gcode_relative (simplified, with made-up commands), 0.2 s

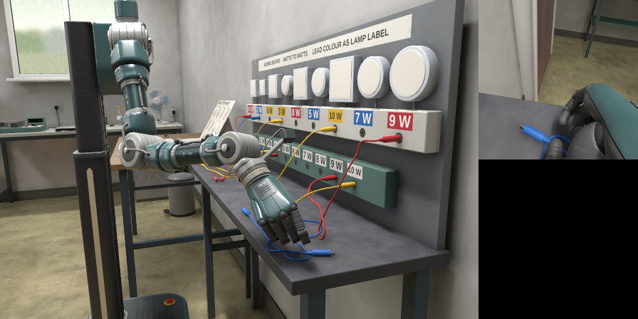R 380 -687 816, 49 -7 -87, -13 -99 0, 10, tips 17 29 106, 18 65 108, 7 43 74, -10 40 66, -21 39 60. Base. Camera 124 -1269 1085, 22 96 -18, 97 -23 -3

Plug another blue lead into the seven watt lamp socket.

G91 G1 X12.9 Y-3.8 Z-14.8 A0.0 B0.0 C0.0 S9.5
